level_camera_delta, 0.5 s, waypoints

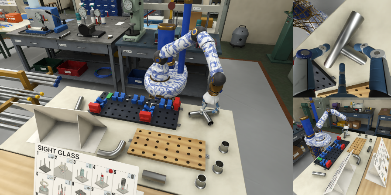R 374 756 870, -3 99 15, 17 16 -97, 70, tips 0 -43 147, 37 21 147, -37 21 146. Base. Camera 818, -1 60 80, 100 1 0

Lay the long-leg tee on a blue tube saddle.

R498521503501500500501t500500500i500500500m500500500 B500500500
